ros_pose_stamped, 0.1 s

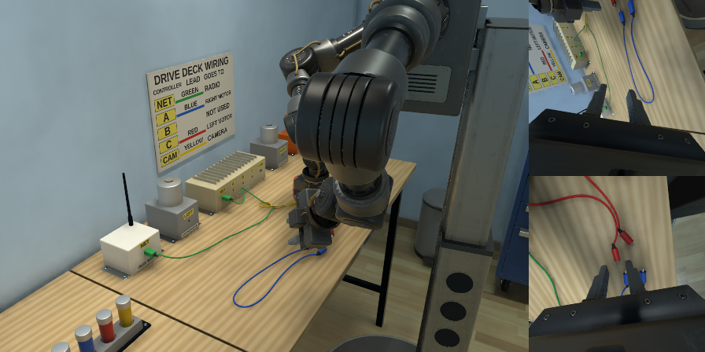R 261 71 62, -3 -10 -99, -97 24 0, 30. L 247 326 176, 56 -47 -68, -31 64 -70, 36. Base. Camera 12 1101 681, 33 -84 -42, -93 -36 0
right_pose: {position: {x: 0.2609, y: 0.0714, z: 0.0623}, orientation: {x: 0.614, y: -0.787, z: 0.030, w: 0.041}}
right_gripper: {position: 0.0300}
left_pose: {position: {x: 0.2473, y: 0.3261, z: 0.1762}, orientation: {x: -0.260, y: 0.880, z: -0.333, w: 0.218}}
left_gripper: {position: 0.0360}
base: {forward: 0.0000, left: 0.0000, turn_left: 0.000}

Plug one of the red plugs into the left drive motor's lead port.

right_pose: {position: {x: 0.2611, y: 0.0709, z: 0.0621}, orientation: {x: 0.614, y: -0.787, z: 0.031, w: 0.041}}
left_pose: {position: {x: 0.2473, y: 0.3262, z: 0.1763}, orientation: {x: -0.260, y: 0.880, z: -0.333, w: 0.218}}
